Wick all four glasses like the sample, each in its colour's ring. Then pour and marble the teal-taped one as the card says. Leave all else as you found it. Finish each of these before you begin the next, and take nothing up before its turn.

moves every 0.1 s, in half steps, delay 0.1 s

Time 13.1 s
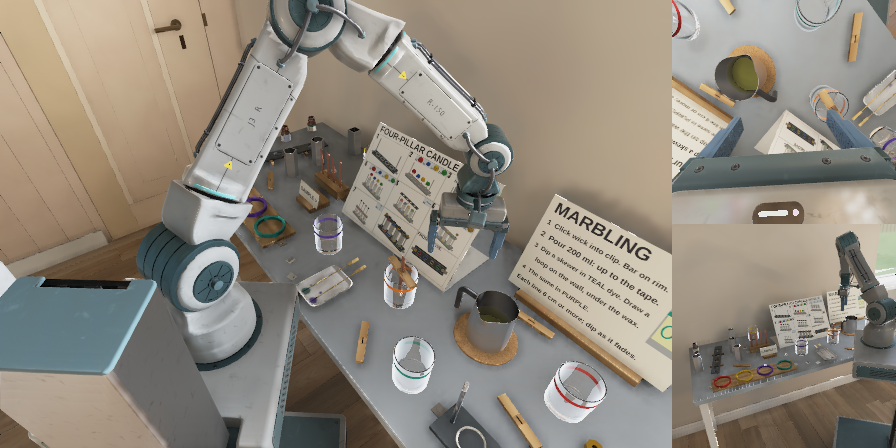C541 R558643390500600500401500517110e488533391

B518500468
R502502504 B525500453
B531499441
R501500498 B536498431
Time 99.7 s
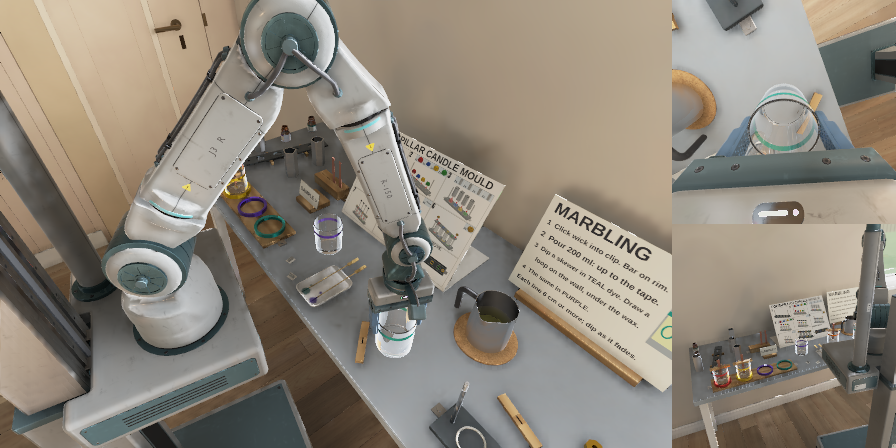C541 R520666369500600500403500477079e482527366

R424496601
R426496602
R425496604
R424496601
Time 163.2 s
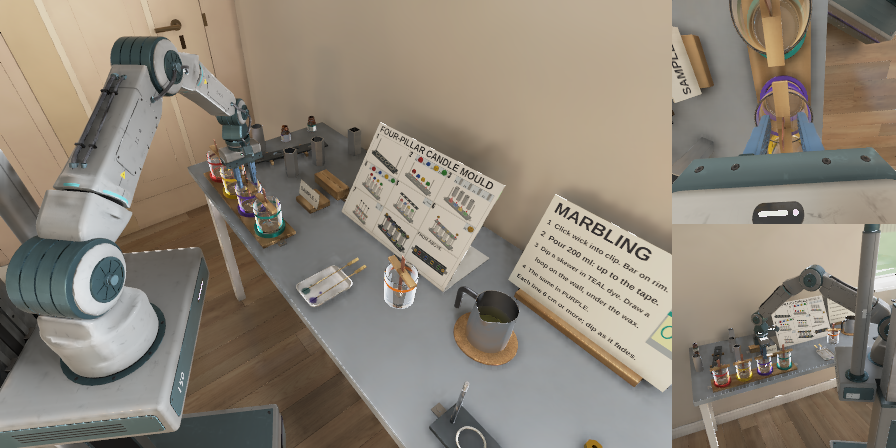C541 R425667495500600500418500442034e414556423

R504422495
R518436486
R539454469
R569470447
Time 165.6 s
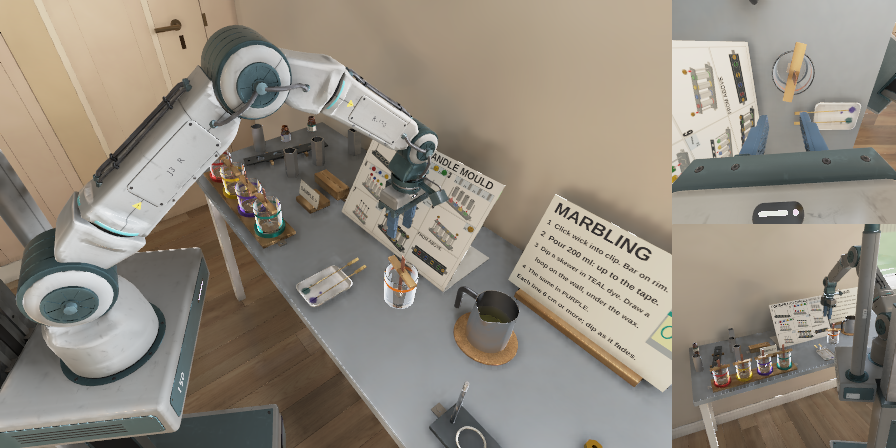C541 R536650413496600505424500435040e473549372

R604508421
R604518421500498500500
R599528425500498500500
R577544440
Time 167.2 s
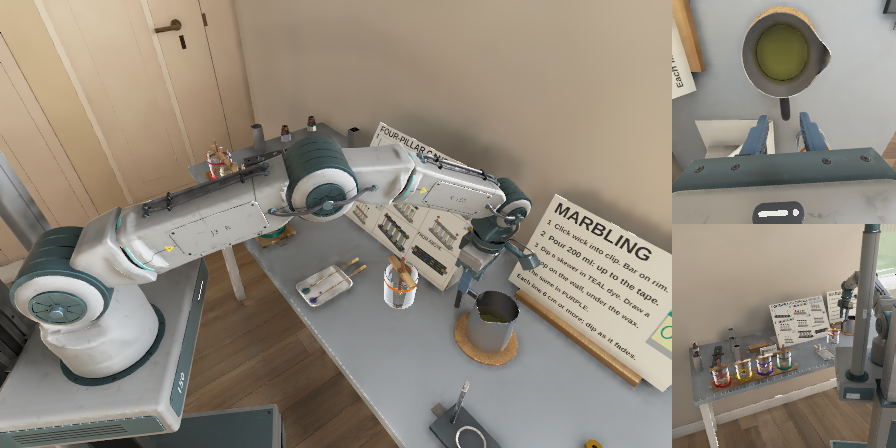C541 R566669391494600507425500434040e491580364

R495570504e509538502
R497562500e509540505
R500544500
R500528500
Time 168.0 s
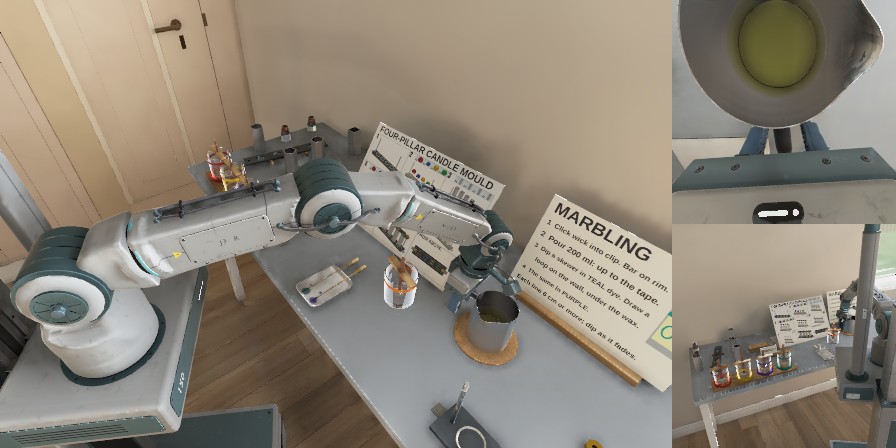C541 R565686392495600507425500434040e492589365

R500498500500500500460
hold
hold
hold
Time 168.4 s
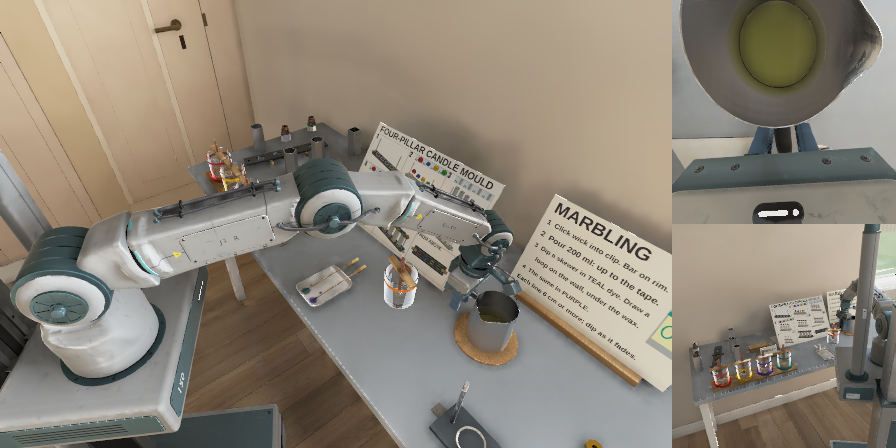C541 R565686392495600507425500434013e492589365

hold
hold
R500486500
R500462500
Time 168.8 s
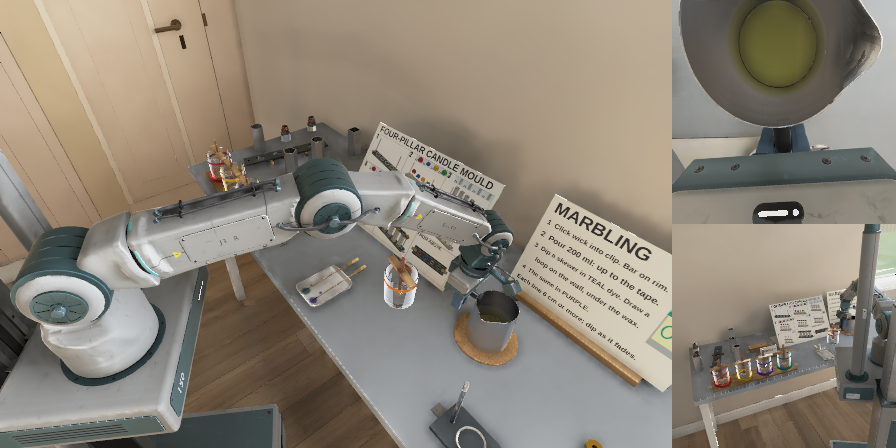C541 R565686392495600507425500434014e492589365

R502430501500500497500
R499398502501500496500
R493382509503502492500
R482382519503502492500
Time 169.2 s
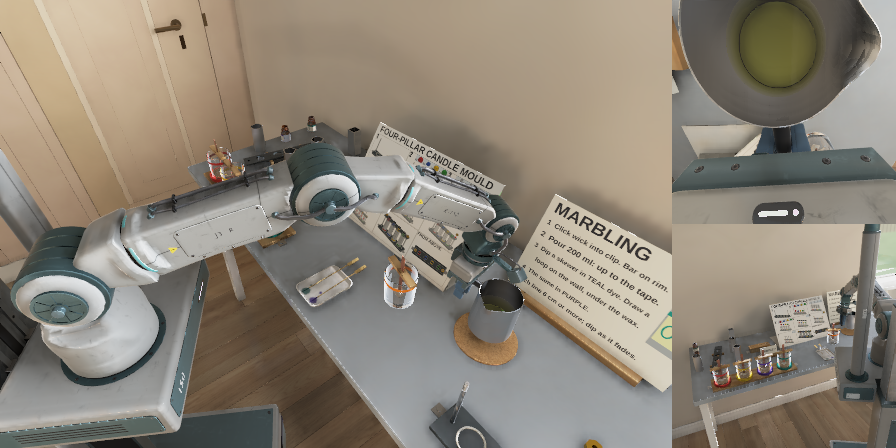C541 R565670392495599509425502434014e489575363

R467394535503500492500
R454406553503500492500
R439426566503502492500
R428448576505502491500
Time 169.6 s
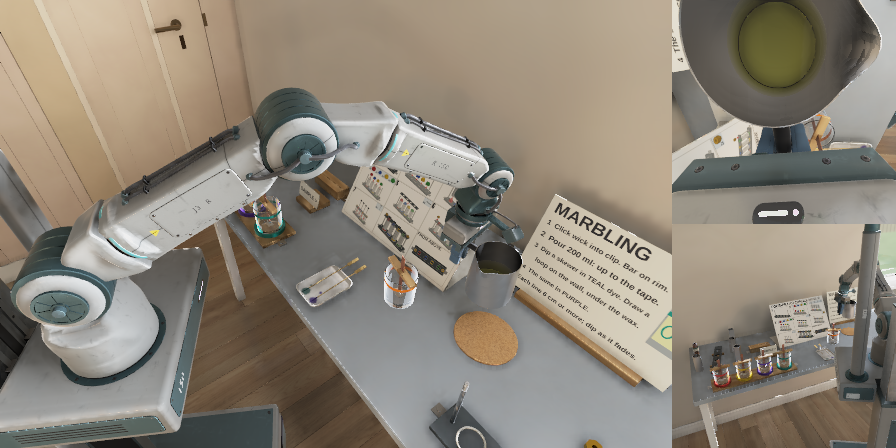C541 R557649401500599513424509436014e479555365

R423470582505500491500
R421482586505500491500
R420490587505502491500e445454541
R418492586505502491500e444460543
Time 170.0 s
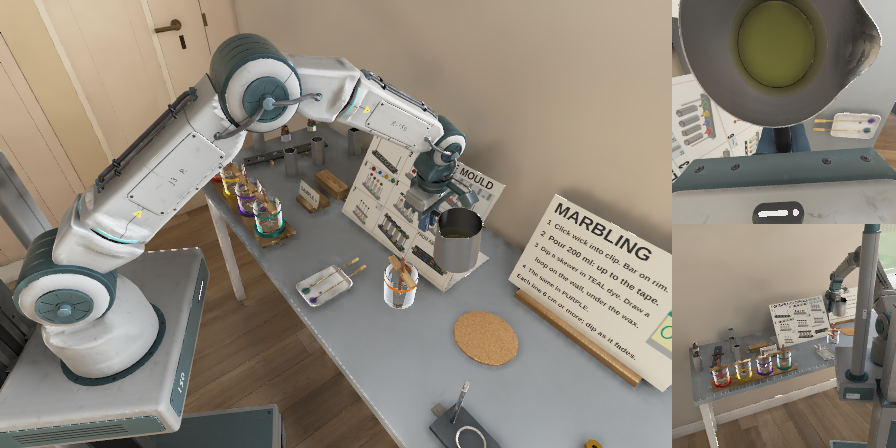C541 R541644418506598517424516437014e468543372

R419492584505502491500e447466540
R419492584506502489500e448470538
R418492586506502489500e445474541
R418494586506502489500e446478544
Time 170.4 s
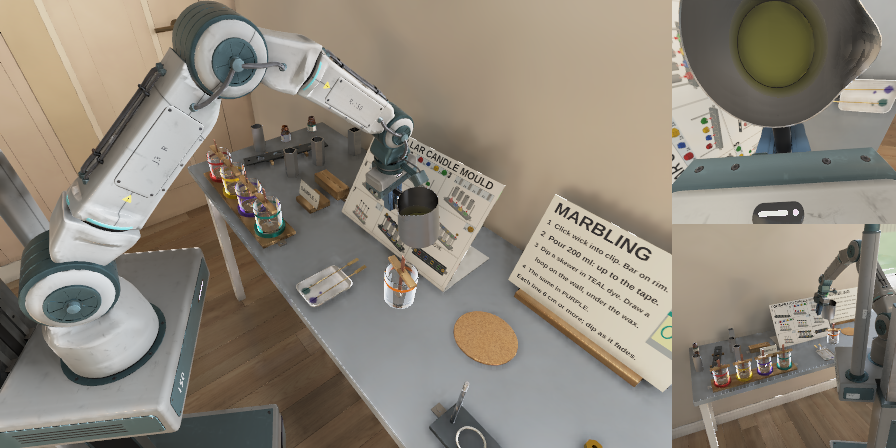C541 R523643436512597522424523439014e457537379

R420494587506502489500e444482546
R421492586506502489500e443486547
R419492584506500489500e439490549
R418492586504500488500
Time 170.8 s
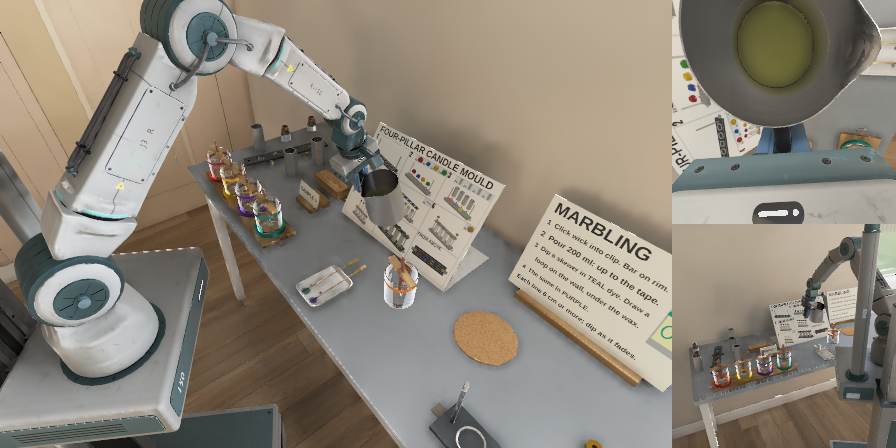C541 R506642454519595527425531442014e446534388

R418492586504502488500
R418492586506502489500
R419492584505502491500
R419492584505502491500
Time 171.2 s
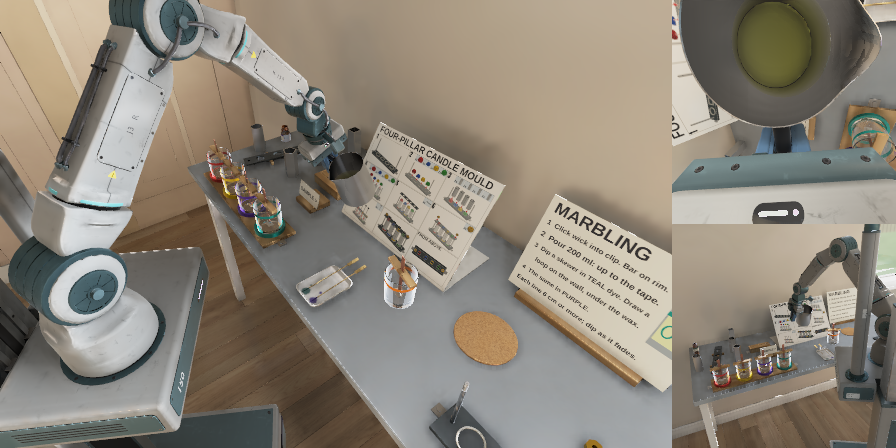C541 R489642472525592531427539444014e432534399

R420494587506500489500
R418498586506500489500
R422512581503502490500
R424530578505502491500
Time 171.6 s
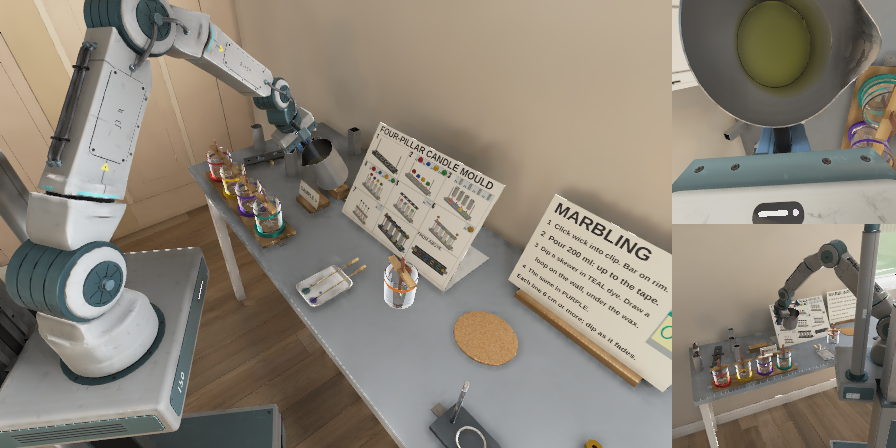C541 R472642490531589534429545447014e417539410

R433554570505500491500e433558560
R447576555503500492500e441570560
R463586537503502492500
R478586521502502494500
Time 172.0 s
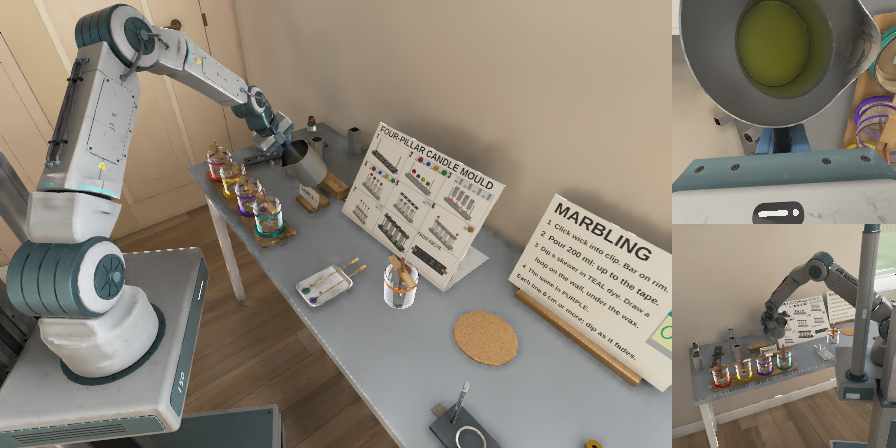C541 R458655504535586537430550449014e405552422

R491568508
R498544499498500496500
R502520497
R500504497500500497500
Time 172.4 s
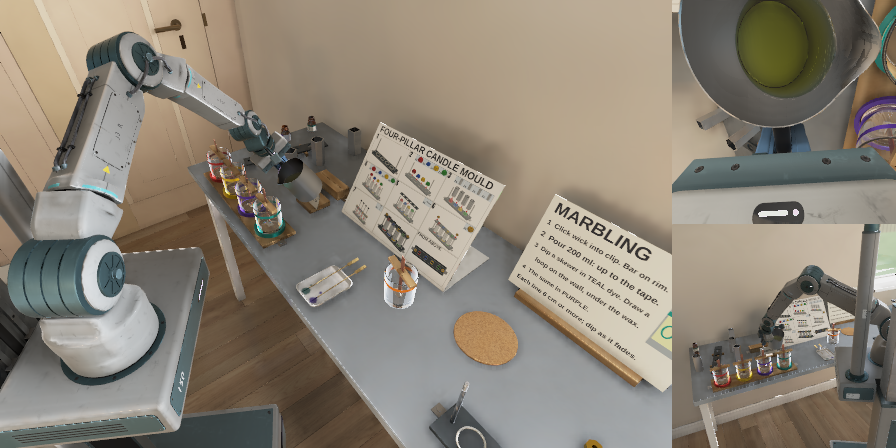C541 R456668506537585538431553450014e403560426

hold
hold
hold
hold
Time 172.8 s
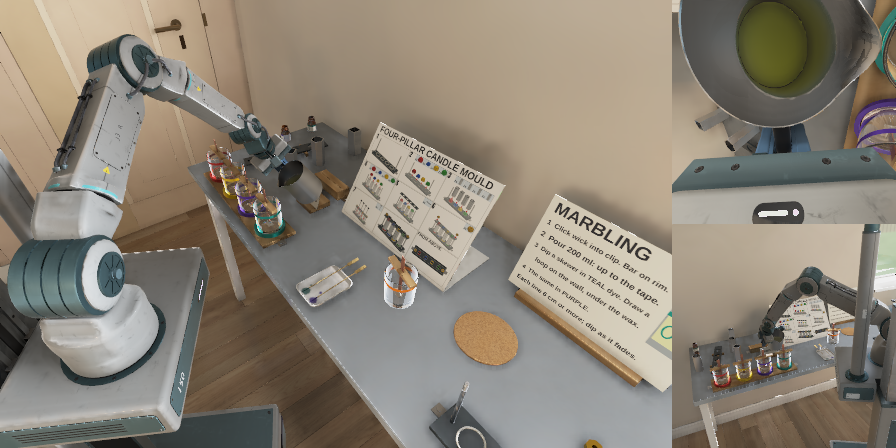C541 R456668506538584538431553451014e403560426

hold
hold
hold
hold
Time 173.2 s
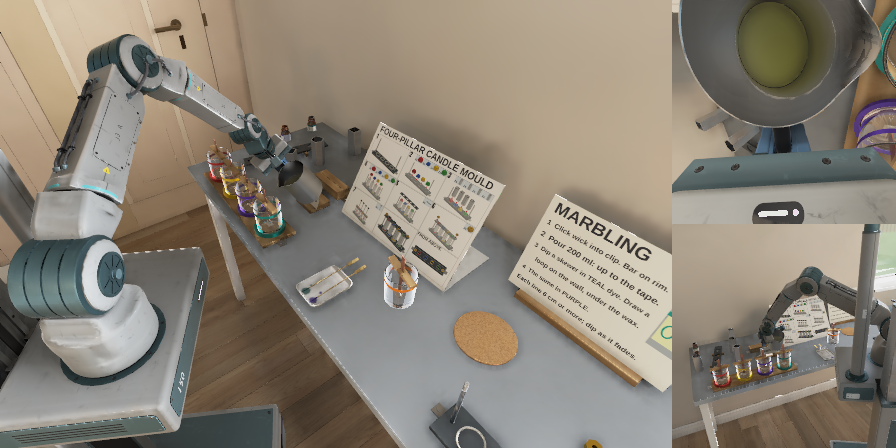C541 R456668506538584538431553451014e403560426

Re489506504
hold
R495500496502500491500
R491502493507500485500
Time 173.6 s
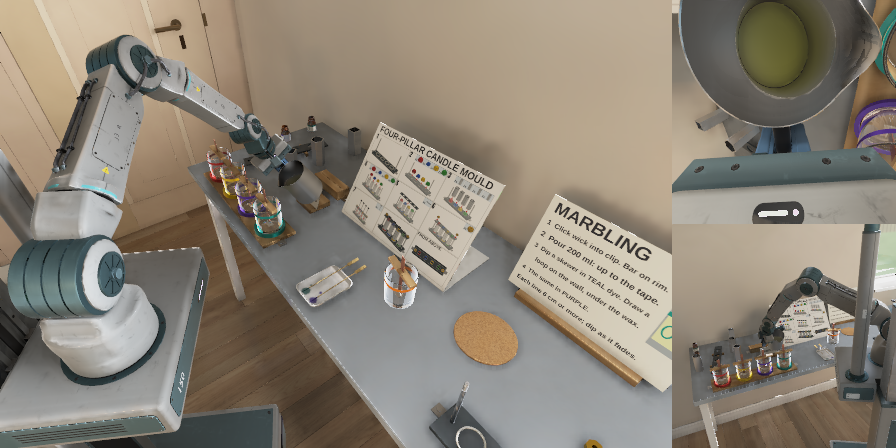C541 R457668506538584538431553451014e400561427

R485502491509500482500
R486500489509502482500
R487498490510502480500
R489498491510500480500
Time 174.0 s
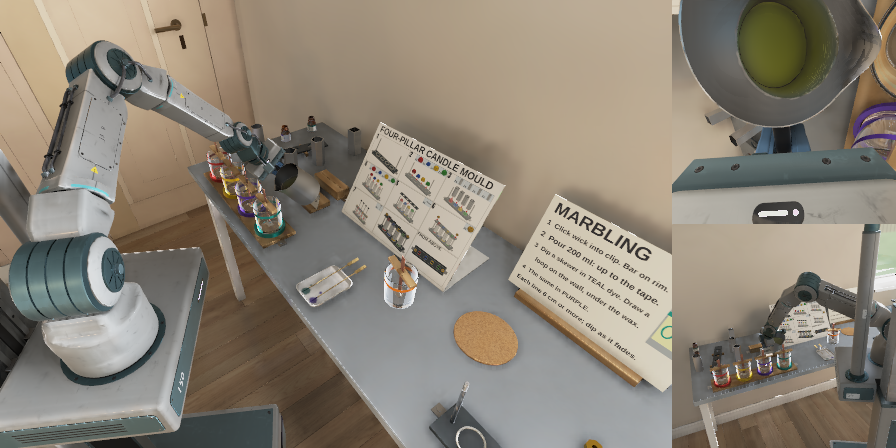C541 R454670504547576544438564455014e385566428

R494494495512500481500
R500488497511500483500
R500488500507500485500
R500490500504500488500
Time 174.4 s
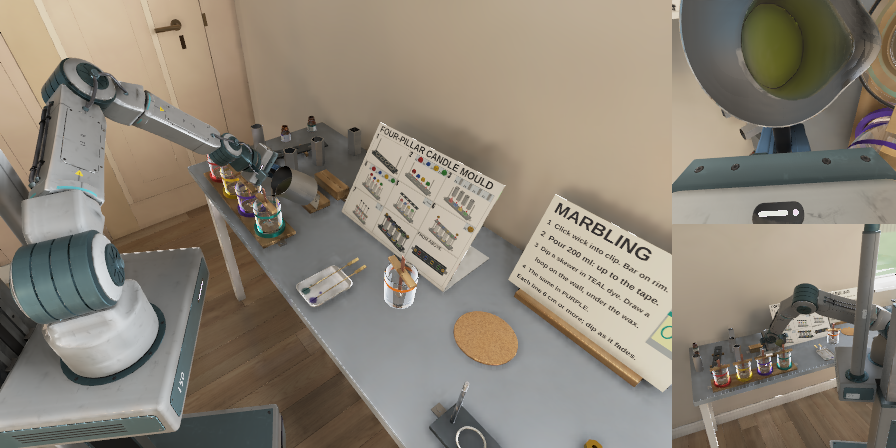C541 R453668504556566550446575461014e373573427

R500492500503500492500
R501496498502500494500
R504496498
R501496498
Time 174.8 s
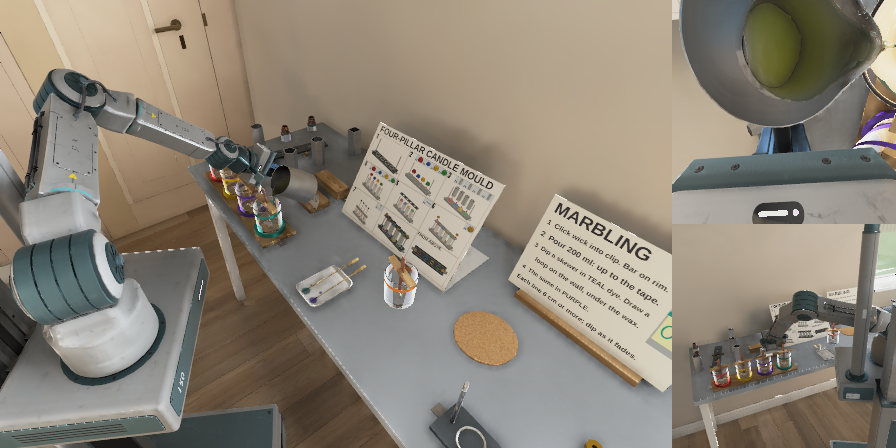C541 R453668504559562552450578464014e369576427

R501496498500500497500
hold
hold
R498496499500500497500e500500500
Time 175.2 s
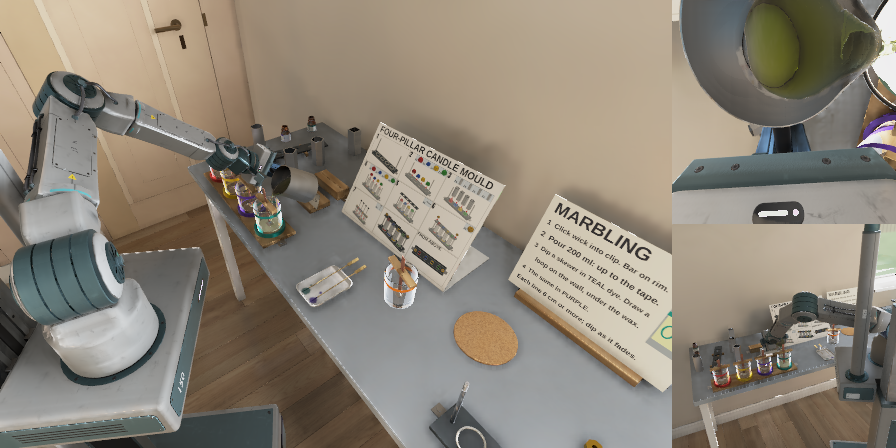C541 R453668504559561553450579464014e369576427

Re498498499
R500496497498500496500
R501496498498500496500
R500496497500500497500
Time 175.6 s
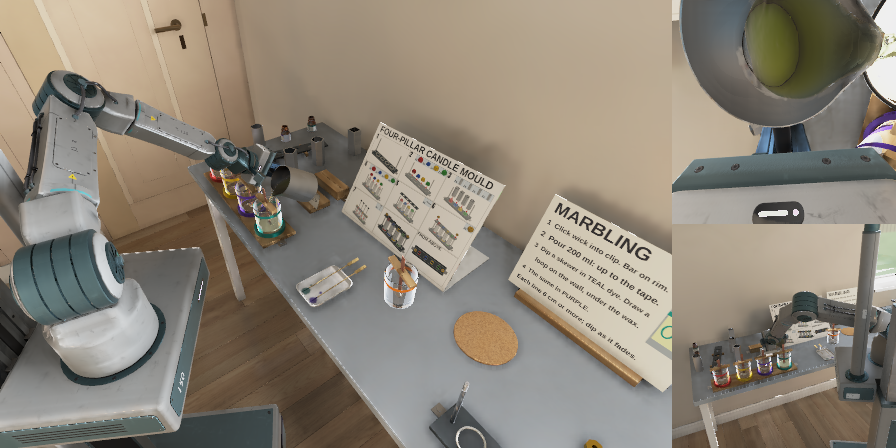C541 R453667504560560553451580464014e369576427

hold
R500498497500500497500
hold
R500496500500500497500
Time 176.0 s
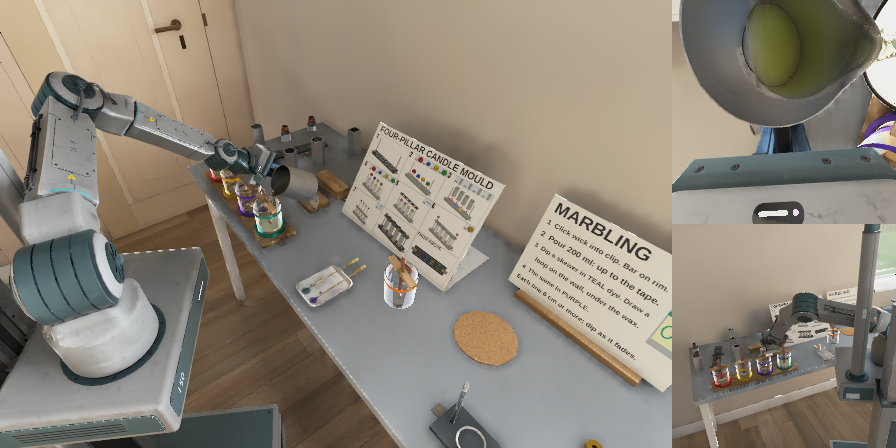C541 R453667504560560553451580465014e368577427

R500494500500500497500
hold
R500496497501500496500
hold
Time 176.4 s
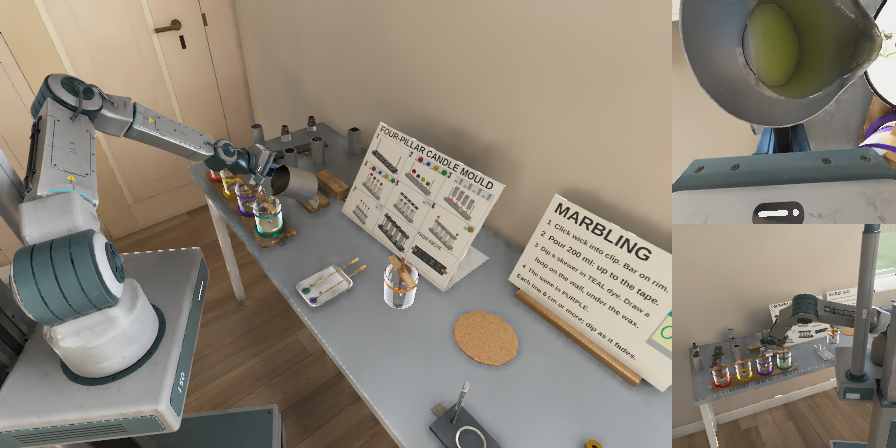C541 R453667504560559554452581466014e367578427

hold
R501496498500500497500
hold
hold
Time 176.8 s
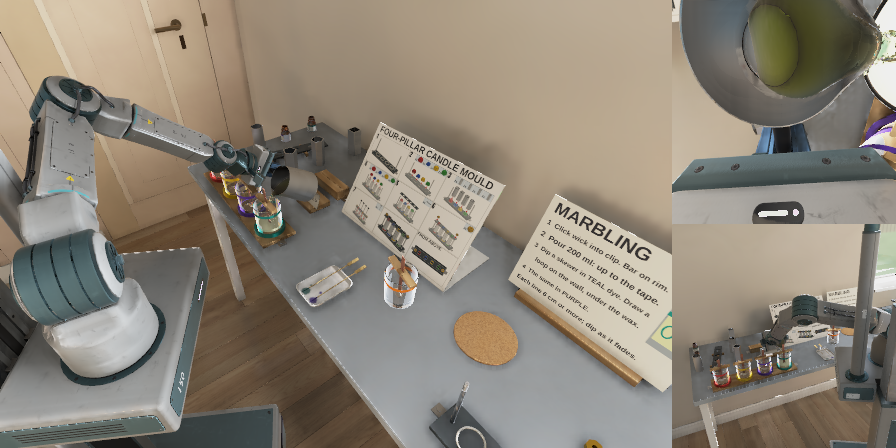C541 R454667504561557554453582467014e366578427

R498496499498500496500
hold
R498496499501500496500
hold
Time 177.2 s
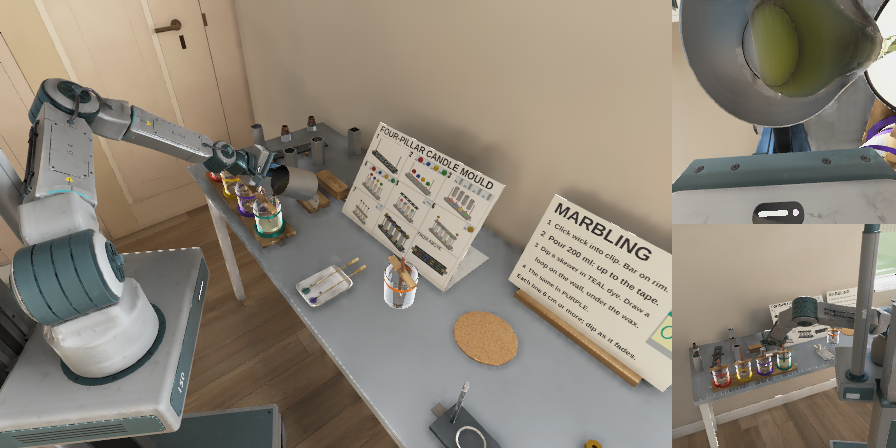C541 R453667504562557554454582466014e365580427

R500496497
R501494498500500497500
hold
R500496497500500497500
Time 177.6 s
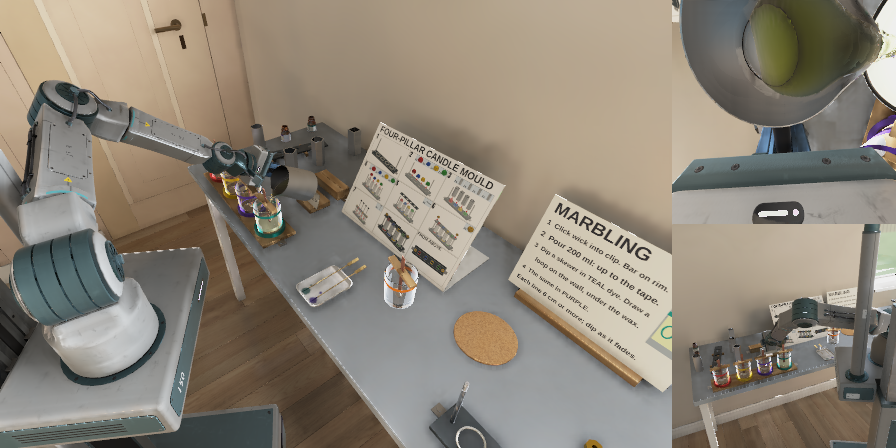C541 R453666504562555555455583468014e364580426

R500496497500500497500
hold
R500496500500500497500
Re500498500
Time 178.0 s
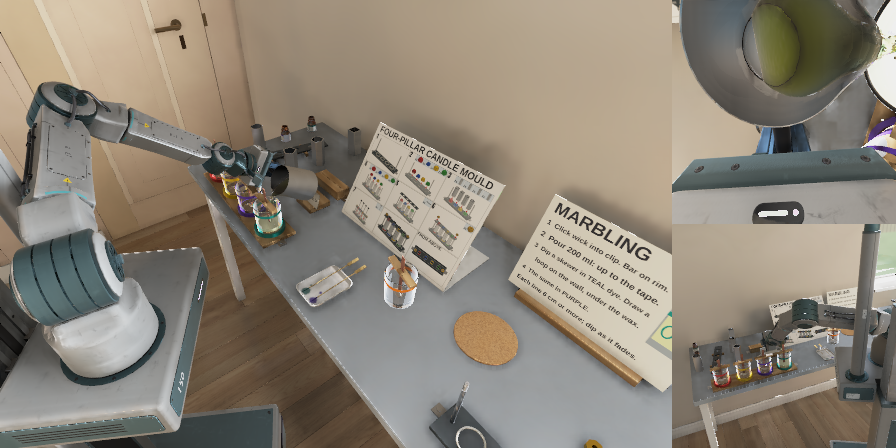C541 R453666504563555555455584468014e364581426

R498496499500500497500
R500496497500500497500
hold
R501496498500500497500
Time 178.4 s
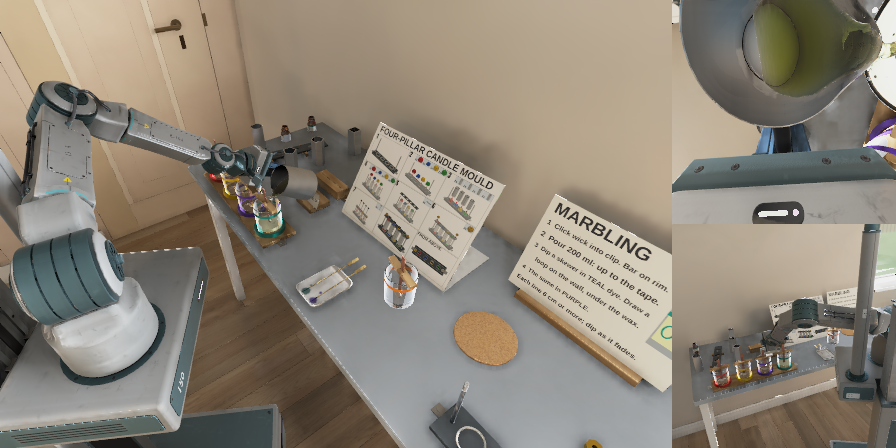C541 R453666504563554556456584468014e364580426

R501496498e503496500
R498496499500500497500
R498494499500500497500
hold
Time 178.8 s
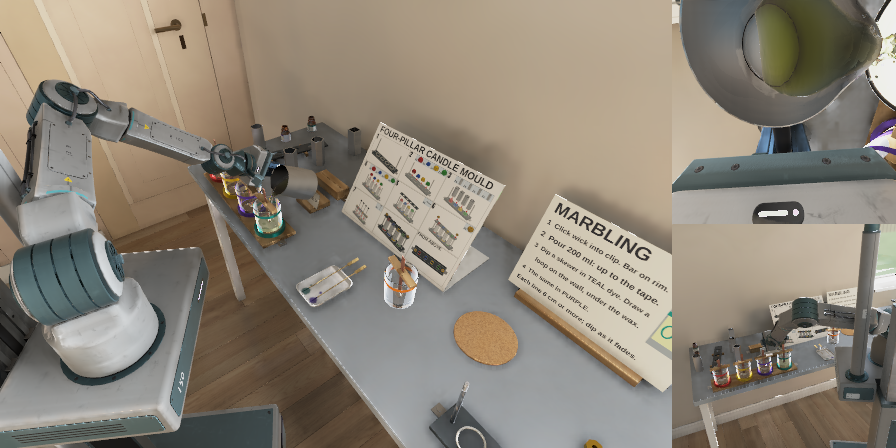C541 R453666504564553556457585469014e364580426

R501496498500500497500
hold
R501496498501500496500e500500500
Re502500501
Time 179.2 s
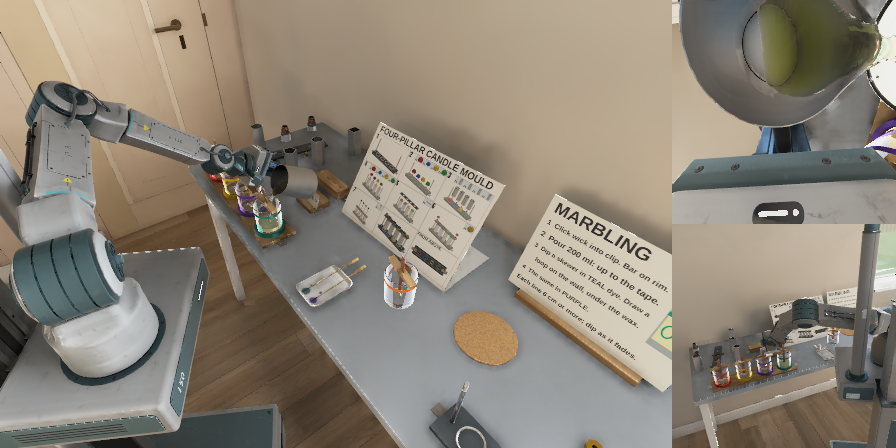C541 R453665504564552556458585469014e364580426

R500496497
hold
R498496499500500497500
hold
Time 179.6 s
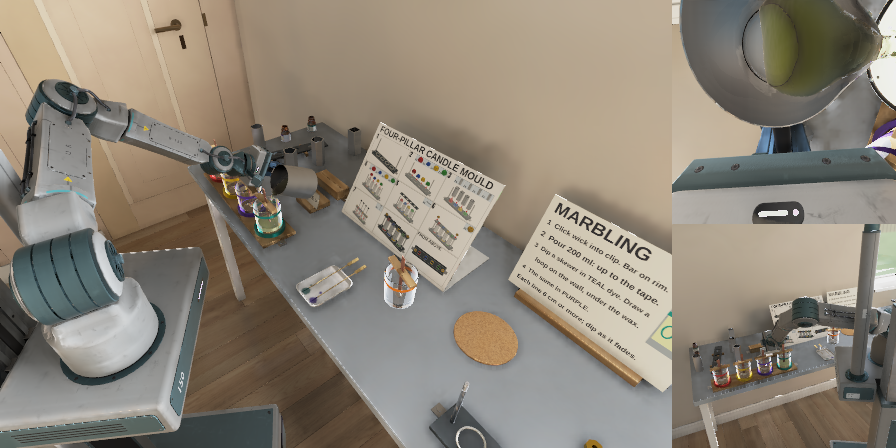C541 R453665504565551557458586470014e364580426

R500496497500500497500
R500496497500500497500e503496500
Re504496501
R501496498500500497500
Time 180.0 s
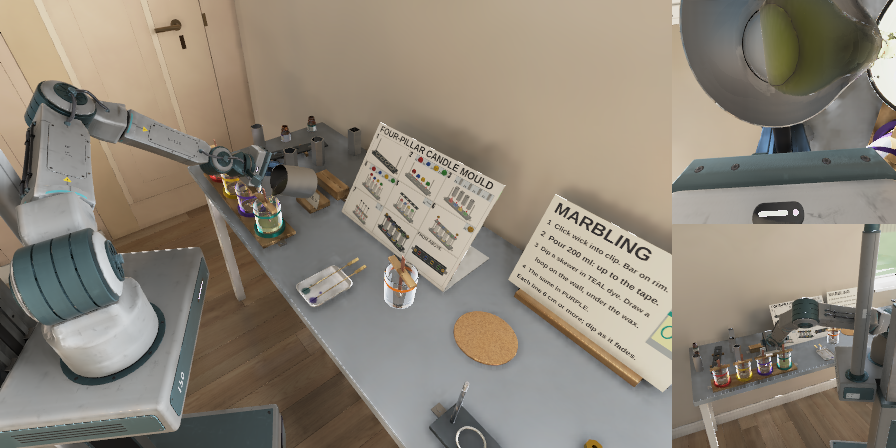C541 R453665504565550557459586471014e364579426

hold
R501496498500500497500
R501496498500500497500
hold
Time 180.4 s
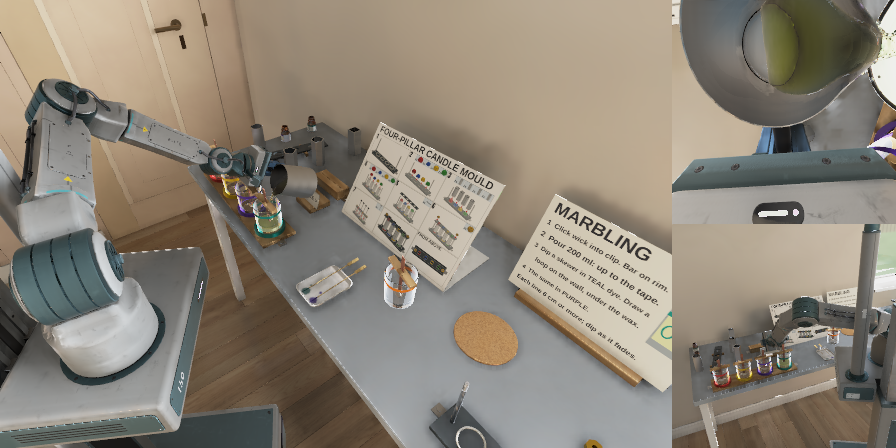C541 R453664504566549557460587471014e364579426

R500496497500500497500
Re503496500
R498496499500500497500
hold
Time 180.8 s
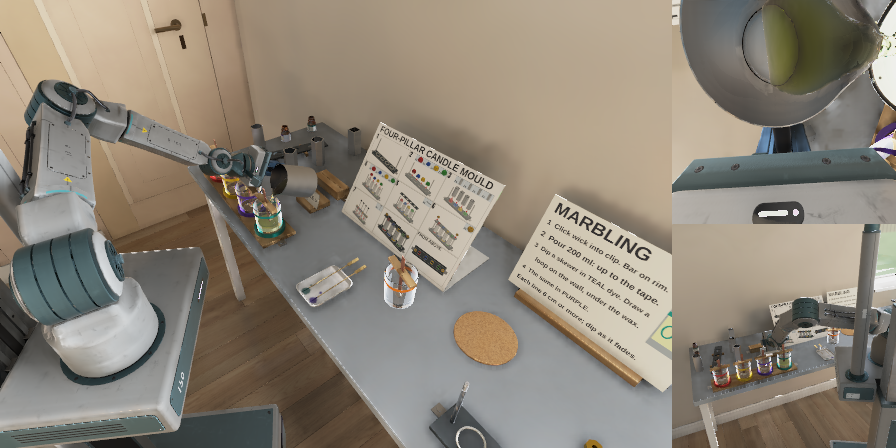C541 R453664504566548557461587472014e365579426

hold
hold
hold
hold
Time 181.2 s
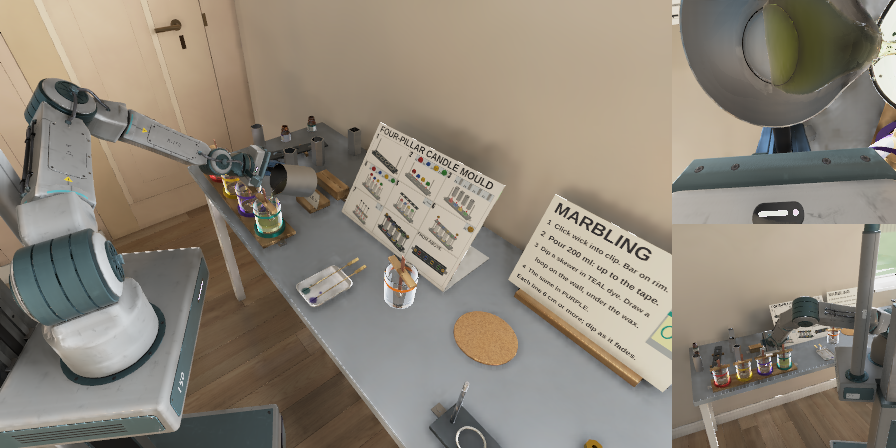C541 R453664504566548557461588471014e364579426

R501500498
R502500497
hold
hold
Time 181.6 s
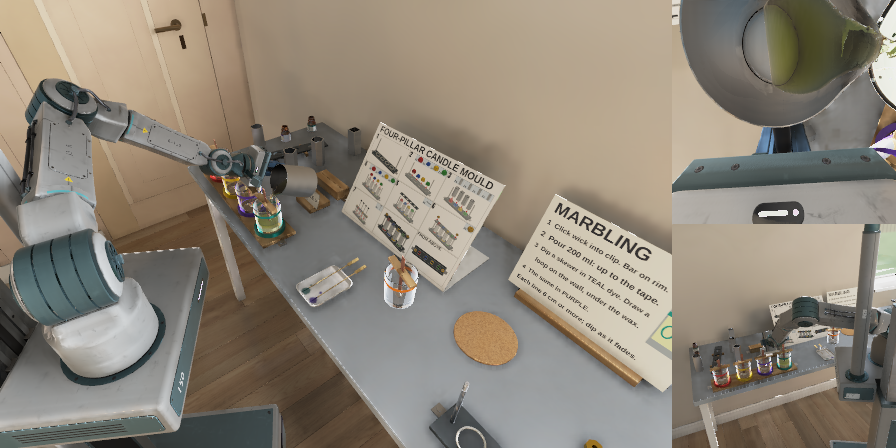C541 R454664503566548557461588471014e365579426

hold
hold
hold
R498494499501500496500
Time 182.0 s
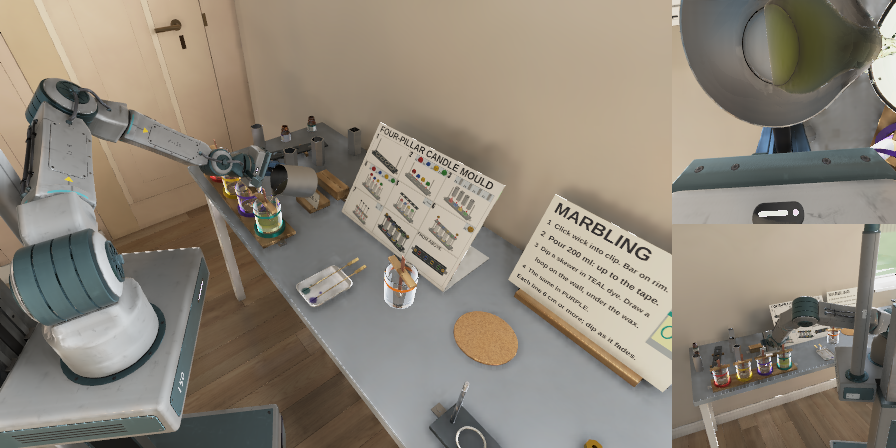C541 R454664503566548557461588471014e365579426

R498492499502500494500
R500494497502500494500e500500500
Re509492502
R501496498
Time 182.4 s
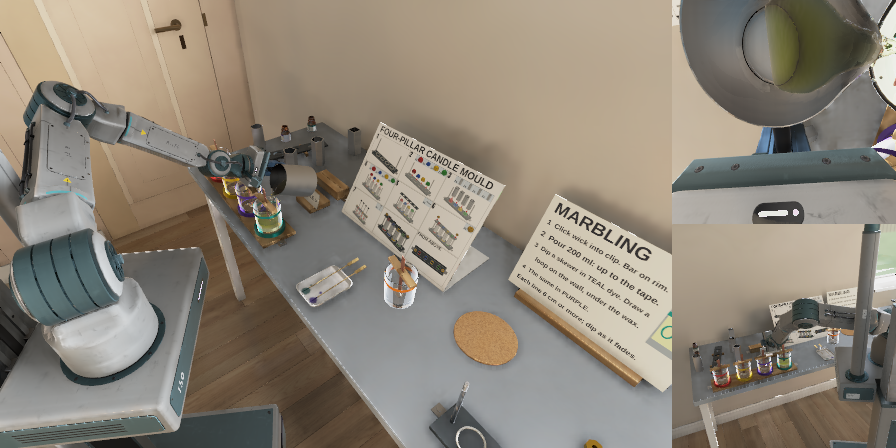C541 R453663503567545558463589473014e365579426

R498496499500500497500
hold
R501496498500500497500
R501496498501500498500
